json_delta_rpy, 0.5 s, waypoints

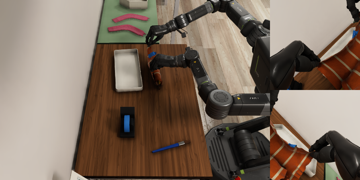R 620 -349 141, 55 8 -83, 79 28 55, 0, tips 16 42 125, 25 49 125, 5 48 126, -10 43 56, -22 42 51. L 616 -149 132, 55 -9 -83, -79 27 -55, 0, tips 14 -45 124, 23 -51 126, 3 -46 124, -10 -43 56, -22 -42 51. Base. Camera 746 867 1078, -2 -68 -74, -100 5 -1

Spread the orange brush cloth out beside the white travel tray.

{"right": {"position": {"x": -4.5, "y": -0.9, "z": 20.8}, "rotation": {"roll": 0.0, "pitch": 0.1, "yaw": 0.0}, "thumb": {"thumb_x": 1.6, "thumb_y": 22.8, "thumb_z": -10.3}, "index": {"index_x": -4.7, "index_y": -10.9, "index_z": -4.9}, "middle": {"middle_x": 0.3, "middle_y": -11.2, "middle_z": -6.8}, "ring": {"ring_x": -0.4, "ring_y": -0.7, "ring_z": -0.3}, "little": {"little_x": 0.8, "little_y": -1.1, "little_z": 1.5}}, "left": {"position": {"x": -0.8, "y": 5.4, "z": 24.8}, "rotation": {"roll": 0.2, "pitch": -0.1, "yaw": 0.0}, "thumb": {"thumb_x": 3.7, "thumb_y": -21.4, "thumb_z": -9.9}, "index": {"index_x": -2.4, "index_y": 11.7, "index_z": -4.4}, "middle": {"middle_x": 2.5, "middle_y": 7.7, "middle_z": -4.3}, "ring": {"ring_x": -0.5, "ring_y": 0.2, "ring_z": 0.3}, "little": {"little_x": 0.4, "little_y": 0.0, "little_z": 0.0}}, "base": {"forward": 0.0, "left": -0.1, "turn_left": 0.0}}
